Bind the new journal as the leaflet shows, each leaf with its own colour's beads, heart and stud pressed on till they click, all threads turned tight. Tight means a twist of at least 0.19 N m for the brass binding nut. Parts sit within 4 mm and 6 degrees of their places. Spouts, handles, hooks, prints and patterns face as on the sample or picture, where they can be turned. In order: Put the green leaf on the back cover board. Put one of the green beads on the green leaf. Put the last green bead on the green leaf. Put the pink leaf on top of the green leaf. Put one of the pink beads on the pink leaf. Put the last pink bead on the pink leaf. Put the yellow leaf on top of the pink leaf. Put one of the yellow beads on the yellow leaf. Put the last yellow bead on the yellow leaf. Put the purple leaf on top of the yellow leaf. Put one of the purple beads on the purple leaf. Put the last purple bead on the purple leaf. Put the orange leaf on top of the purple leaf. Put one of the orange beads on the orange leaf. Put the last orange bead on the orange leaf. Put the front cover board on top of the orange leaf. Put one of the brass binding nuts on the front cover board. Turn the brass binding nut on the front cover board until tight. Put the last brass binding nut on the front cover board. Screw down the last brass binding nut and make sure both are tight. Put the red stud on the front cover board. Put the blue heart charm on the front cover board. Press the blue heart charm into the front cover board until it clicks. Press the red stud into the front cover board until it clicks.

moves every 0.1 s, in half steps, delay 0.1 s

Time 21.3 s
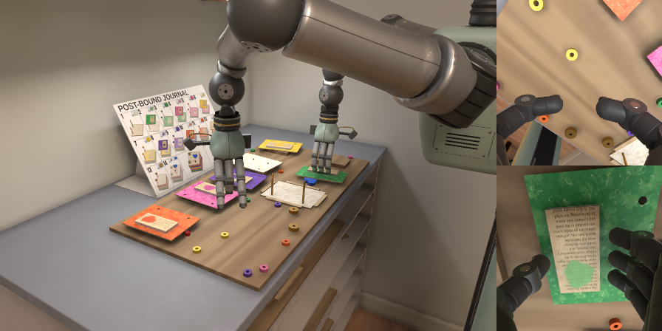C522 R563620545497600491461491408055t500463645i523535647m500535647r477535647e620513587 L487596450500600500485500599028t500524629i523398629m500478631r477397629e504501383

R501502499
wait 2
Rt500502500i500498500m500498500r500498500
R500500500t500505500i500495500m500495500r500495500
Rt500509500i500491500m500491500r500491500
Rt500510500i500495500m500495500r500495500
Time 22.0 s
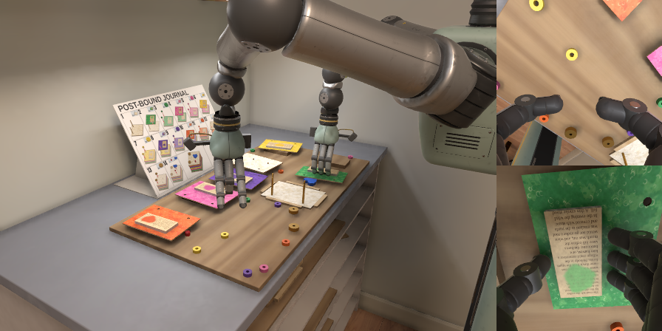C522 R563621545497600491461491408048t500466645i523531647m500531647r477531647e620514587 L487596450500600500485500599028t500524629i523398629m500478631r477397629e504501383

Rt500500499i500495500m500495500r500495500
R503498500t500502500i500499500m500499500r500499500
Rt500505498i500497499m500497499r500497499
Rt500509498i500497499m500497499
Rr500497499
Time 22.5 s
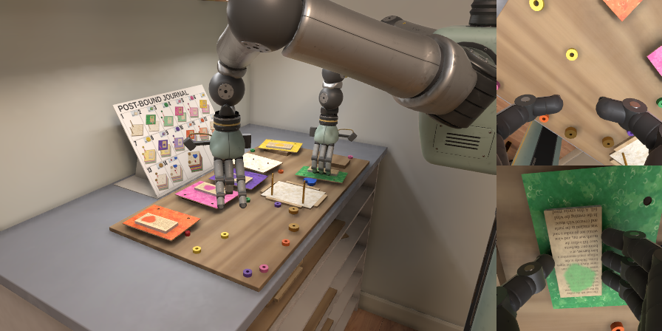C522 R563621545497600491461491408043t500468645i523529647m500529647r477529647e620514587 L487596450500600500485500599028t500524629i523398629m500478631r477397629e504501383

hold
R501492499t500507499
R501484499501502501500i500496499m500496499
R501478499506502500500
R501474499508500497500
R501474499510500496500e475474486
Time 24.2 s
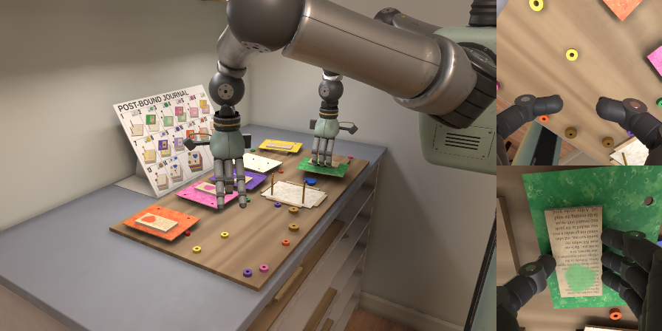C522 R563614545500600500460500408043t500468645i523529646m500529646r477529646e615508584 L487596450500600500485500599028t500524629i523398629m500478631r477397629e504501383

hold
R513498518500502500500
R524498541500504500500
R530496552500506500500
R532496555500506500500
R532498555500506500500
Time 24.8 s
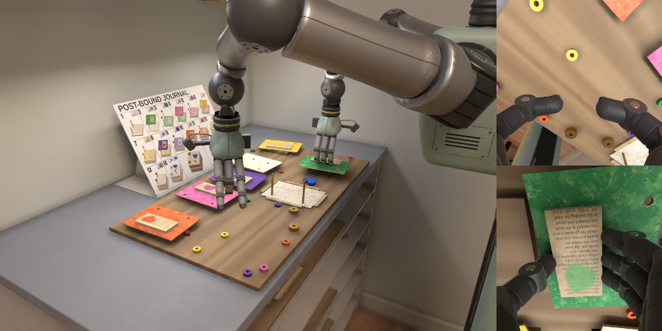C522 R568614554500600500457500410043t500468645i523529646m500529646r477529646e626509588 L487596450500600500485500599028t500524629i523398629m500478631r477397629e504501383

R531498554500506500500e552502510
R531498554500506500500e549502507
R531498551501506499500e542506506
R524500538501506499500e530508504
R515504524e517506503
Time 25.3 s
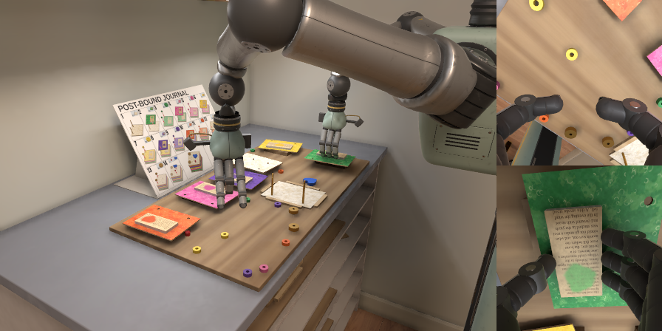C522 R576614569500600499452500412043t500468645i523529646m500529646r477529646e639511590 L487596450500600500485500599028t500524629i523398629m500478631r477397629e504501383

R508508514e508504503
R506512509
R504516501
R501516499
R501508499
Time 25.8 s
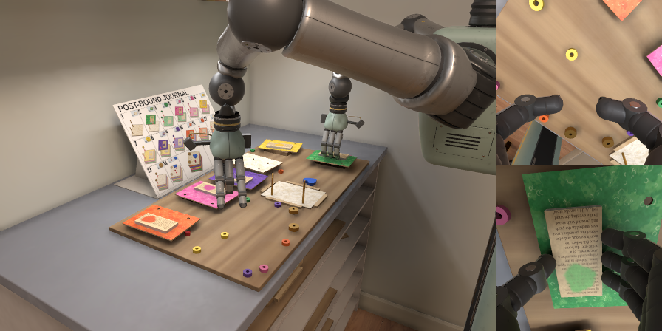C522 R577618572501600500451500413043t500468645i523529646m500529646r477529646e640513590 L487596450500600500485500599028t500524629i523398629m500478631r477397629e504501383

hold
hold
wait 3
Rt500504500i500499500m500498500r500498500
R501498499500502500500t500499500i500499500m500499500r500499500
Ri500501500m500501500r500501500
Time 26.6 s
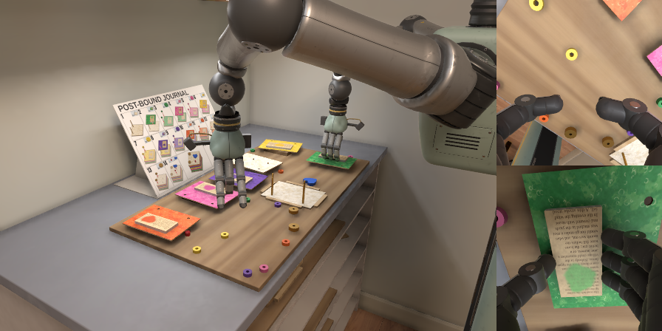C522 R577618572501600500451500413044t500468645i523529647m500529647r477529647e640513590 L487596450500600500485500599028t500524629i523398629m500478631r477397629e504501383

R501496499i500501500m500501500r500501500
R501486499t500499500i500502500m500502500r500502500
R500476497i500502500m500502500r500502500
R499470493t500495500i500506500m500506500r500506500
R496470487501498501500t500492500i500509500m500509500r500509500
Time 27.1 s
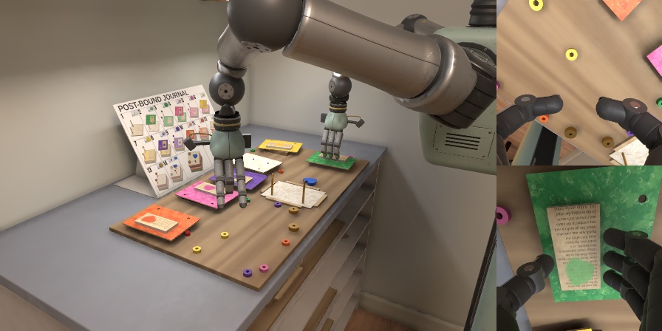C522 R577614571500600500451500413048t500466645i523532647m500532647r477532647e641511590 L487596450500600500485500599028t500524629i523398629m500478631r477397629e504501383

R492478480t500489500i500511500m500511500r500511500
R487486476500500500500t500488500i500512500m500512500r500512500
R492492483t500488500i500512500m500512500r500512500
Rt500487500i500512500m500512500r500512500
Rt500487500i500512500m500512500r500512500
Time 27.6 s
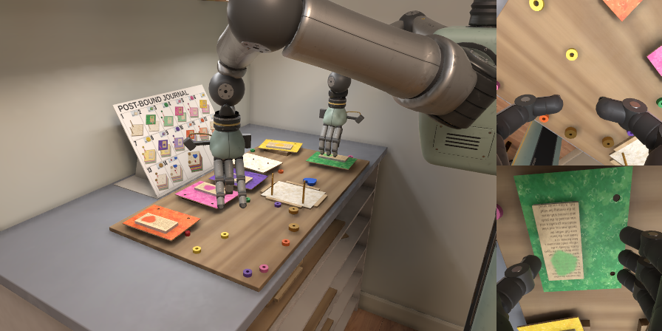C522 R574611567500600500451500413085t500448645i523551647m500551647r477551647e638510590 L487596450500600500485500599028t500524629i523398629m500478631r477397629e504501383

Rt500487500i500512500m500512500r500511500
Rt500487500i500511500m500511500r500511500
Rt500487500i500511500m500511500r500511500
Rt500489499i500509499m500509499r500510499
hold
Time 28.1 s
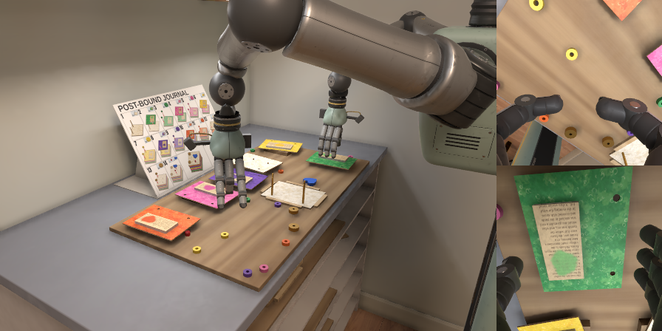C522 R575611567500600500451500413116t500432645i523566647m500566647r477566647e638510590 L487596450500600500485500599028t500524629i523398629m500478631r477397629e504501383

Rt500497500i500503500r500503500
R501498499500502500500t500499500r500501500
Rm500501500
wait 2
R503500497
R503514497
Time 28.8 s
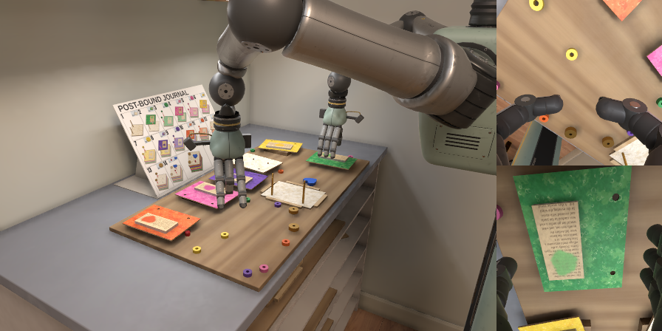C522 R574611567500600500450500413122t500429645i523569647m500569646r477569647e638510590 L487596450500600500485500599028t500524629i523398629m500478631r477397629e504501383

R501530499499500501500
R501540499
R503540500
R503534500
R501524499e490518501
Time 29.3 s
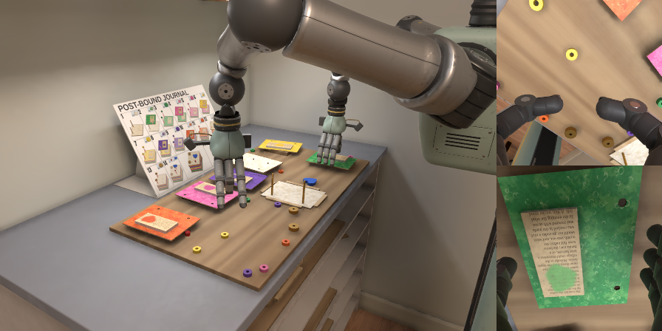C522 R575620567500600499450499413122t500429645i523569647m500569646r477569647e636514590 L487596450500600500485500599028t500524629i523398629m500478631r477397629e504501383

R501512499e496516501
hold
hold
hold
hold
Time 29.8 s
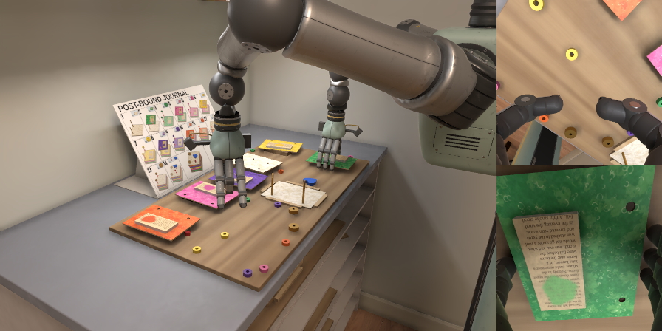C522 R575622567500600499450499413122t500429645i523569647m500569646r477569647e636516591 L487596450500600500485500599028t500524629i523398629m500478631r477397629e504501383

Rt500503500i500498500m500496500r500497500
R501498499501500499500t500505500i500496500m500494500r500495500
Ri500496500m500494500r500495500
Rt500503500i500496500m500496500r500496500
Rt500498500i500496500m500499500r500497500
Rt500501501i500501500m500498501r500499500
R501496499t500502501i500502500r500501500
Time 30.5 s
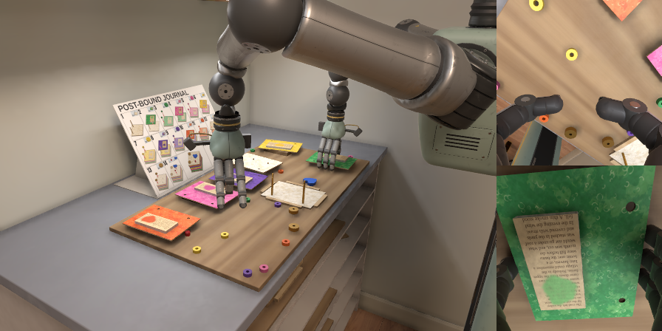C522 R575622567501600500450500413114t500432645i523563647m500563646r477563647e636516590 L487596450500600500485500599028t500524629i523398629m500478631r477397629e504501383

Rt500505501i500501500m500497501r500499500
Ri500499500
Rt500503500m500497500
Ri500499500
hold
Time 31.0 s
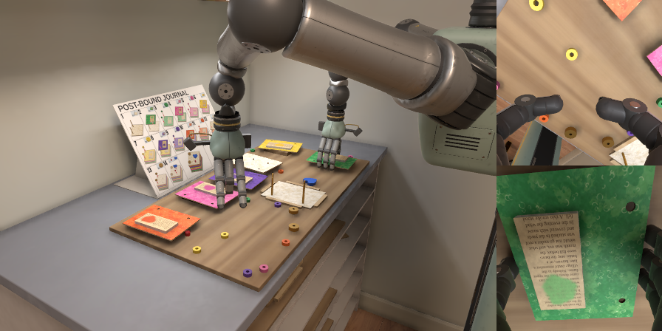C522 R575622567501600500450500413112t500433645i523564647m500562646r477563646e636516590 L487596450500600500485500599028t500524629i523398629m500478631r477397629e504501383

R503492497
R503484497
R501476499
R501472499
R501468499
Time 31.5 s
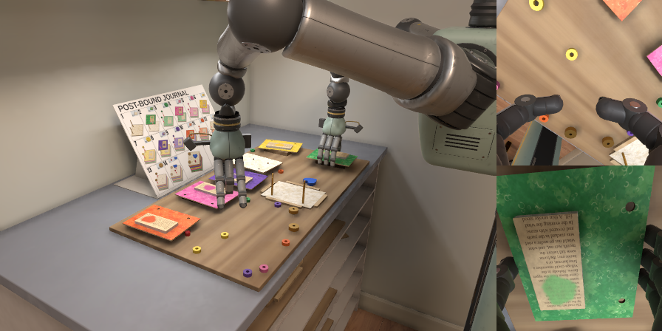C522 R575618567500600500450500413112t500433645i523563647m500562646r477563646e637514590 L487596450500600500485500599028t500524629i523398629m500478631r477397629e504501383

R501466499
R501478499
hold
hold
R492494483
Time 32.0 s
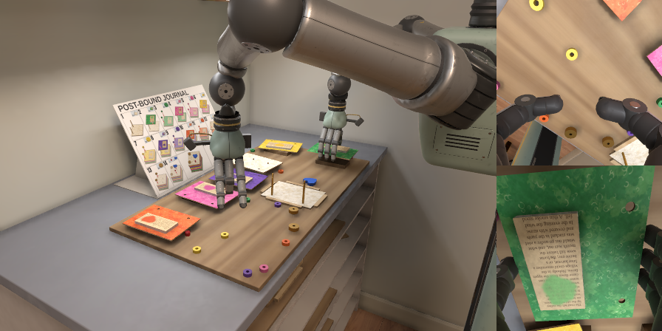C522 R575613567500600500450500413112t500433645i523563647m500562646r477563646e638513590 L487596450500600500485500599028t500524629i523398629m500478631r477397629e504501383

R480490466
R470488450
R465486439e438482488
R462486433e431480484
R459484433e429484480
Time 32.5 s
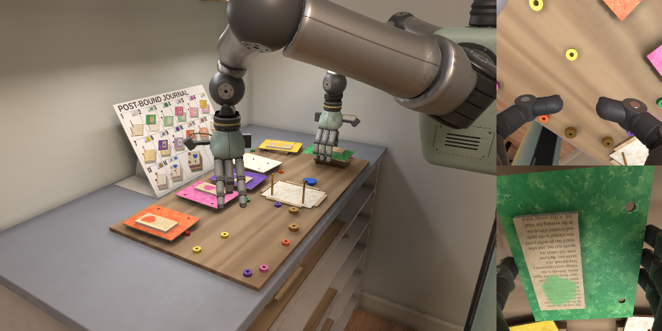C522 R567610554501600500450500413112t500433645i523563647m500562646r477563646e625509587 L487596450500600500485500599028t500524629i523398629m500478631r477397629e504501383

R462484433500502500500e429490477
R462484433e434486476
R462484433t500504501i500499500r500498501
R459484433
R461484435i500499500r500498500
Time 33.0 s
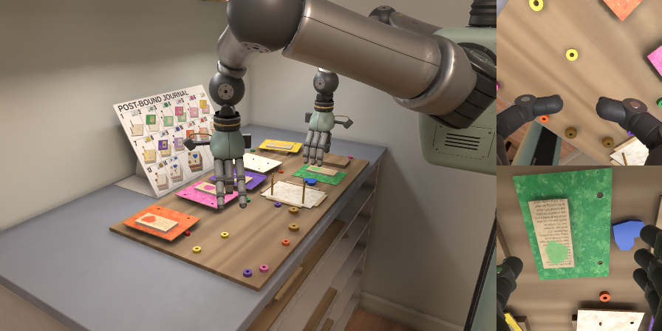C522 R556606536501600500450501414107t500436646i523563647m500560647r477561647e606506580 L487596450500600500485500599028t500524629i523398629m500478631r477397629e504501383

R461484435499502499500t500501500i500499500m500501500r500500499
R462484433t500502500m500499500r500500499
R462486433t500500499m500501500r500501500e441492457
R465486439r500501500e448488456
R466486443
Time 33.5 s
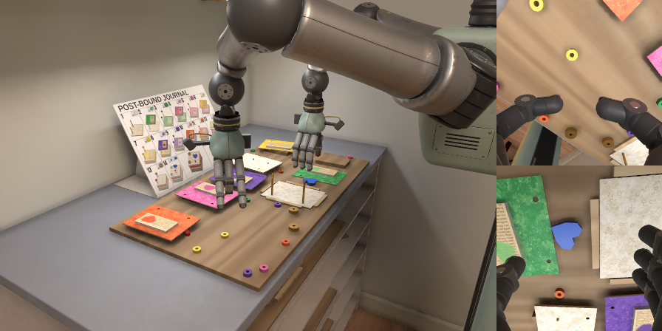C522 R544602516502600500449501414106t500437645i523562647m500561647r477561646e590503568 L487596450500600500485500599028t500524629i523398629m500478631r477397629e504501383

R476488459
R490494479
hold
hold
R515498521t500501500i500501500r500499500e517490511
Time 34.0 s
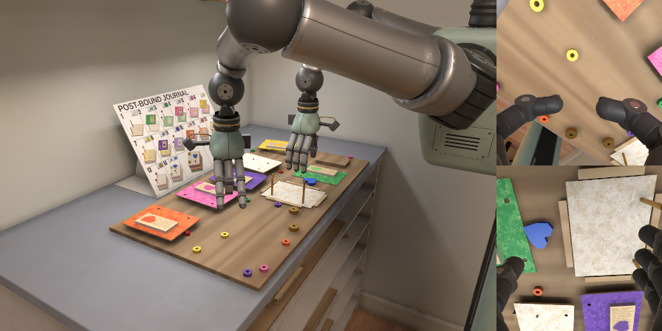C522 R542601512502600500449501414106t500437645i523562647m500561647r477561646e586503564 L487596450500600500485500599028t500524629i523398629m500478631r477397629e504501383

R528498540t500505500i500497500m500496500r500495500e534476520
R535498552t500508500i500493500m500493500r500492500e544478527
R539500560t500510500i500490500m500490500r500490500
R539500562t500509500i500489500m500489500r500489500
R538504561t500507500i500489500m500488500r500489500
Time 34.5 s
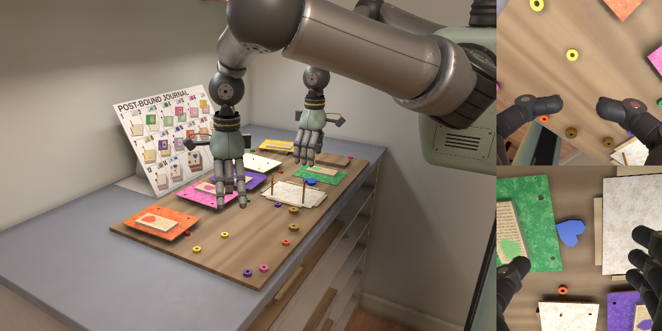C522 R550601526501600500449500414088t500446645i523553647m500551647r477551646e598499572 L487596450500600500485500599028t500524629i523398629m500478631r477397629e504501383

R538510558501500501500t500506500i500489500m500488500r500488500
R535516552t500506500i500489500m500488500r500488500
R532520547t500507500i500490500m500495500r500495500
R530524541500500500500t500508500i500495500m500495500r500496500
R525528537t500509500i500496500r500498500
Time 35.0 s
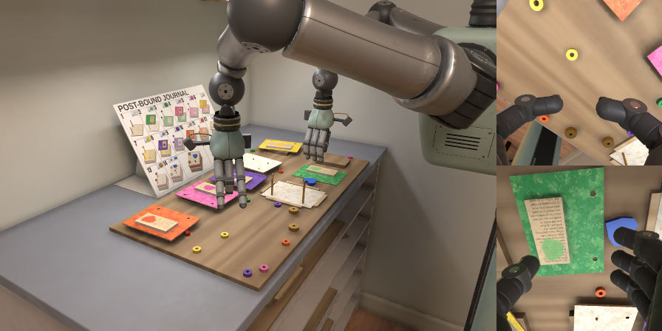C522 R558606540501600500449500414066t500454645i523538647m500538647r477538646e611503581 L487596450500600500485500599028t500524629i523398629m500478631r477397629e504501383

R523532534t500499500i500499500m500499500r500499500
R520530528t500501500i500496500m500497500r500497500
R517526523t500502500i500499500m500499500r500499500
R510516513t500505500
R504504504500500503500t500505500
